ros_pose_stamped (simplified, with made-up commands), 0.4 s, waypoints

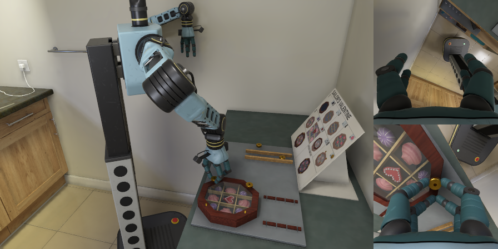R 241 -338 64, 7 3 -100, -36 93 0, 18, tips 19 -18 131, 19 16 130, -19 6 127, -19 -7 127. L 322 358 376, 0 0 -100, 0 -100 0, 106, tips 19 61 131, 19 -61 131, -19 -61 131, -19 61 131. Base. Camera -32 -1072 662, 20 87 -44, 97 -24 -4
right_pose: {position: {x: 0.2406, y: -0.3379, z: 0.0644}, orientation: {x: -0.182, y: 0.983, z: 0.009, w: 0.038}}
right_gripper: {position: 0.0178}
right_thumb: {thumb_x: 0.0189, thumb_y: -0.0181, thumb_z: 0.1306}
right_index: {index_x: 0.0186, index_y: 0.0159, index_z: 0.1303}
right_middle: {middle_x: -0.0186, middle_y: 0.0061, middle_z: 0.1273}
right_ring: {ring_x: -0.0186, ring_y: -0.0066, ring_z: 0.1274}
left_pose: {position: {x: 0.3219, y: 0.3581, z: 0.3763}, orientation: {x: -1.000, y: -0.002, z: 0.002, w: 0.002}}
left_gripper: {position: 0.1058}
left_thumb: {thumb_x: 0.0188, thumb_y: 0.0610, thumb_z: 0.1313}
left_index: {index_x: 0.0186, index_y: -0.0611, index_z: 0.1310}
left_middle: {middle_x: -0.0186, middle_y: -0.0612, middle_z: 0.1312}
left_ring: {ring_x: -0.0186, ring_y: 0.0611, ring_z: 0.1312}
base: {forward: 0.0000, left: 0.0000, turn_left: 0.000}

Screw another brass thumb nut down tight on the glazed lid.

right_pose: {position: {x: 0.2413, y: -0.3498, z: 0.0650}, orientation: {x: 0.222, y: 0.974, z: -0.010, w: 0.040}}
right_gripper: {position: 0.0028}
right_thumb: {thumb_x: 0.0188, thumb_y: -0.0088, thumb_z: 0.1274}
right_index: {index_x: 0.0186, index_y: 0.0000, index_z: 0.1237}
right_middle: {middle_x: -0.0186, middle_y: 0.0025, middle_z: 0.1257}
right_ring: {ring_x: -0.0186, ring_y: -0.0021, ring_z: 0.1255}
left_pose: {position: {x: 0.3220, y: 0.3589, z: 0.3758}, orientation: {x: -1.000, y: -0.002, z: 0.002, w: 0.001}}
left_gripper: {position: 0.1060}
left_thumb: {thumb_x: 0.0189, thumb_y: 0.0608, thumb_z: 0.1313}
left_index: {index_x: 0.0186, index_y: -0.0612, index_z: 0.1309}
left_middle: {middle_x: -0.0186, middle_y: -0.0614, middle_z: 0.1312}
left_ring: {ring_x: -0.0186, ring_y: 0.0607, ring_z: 0.1311}
base: {forward: 0.0000, left: -0.0001, turn_left: 0.000}
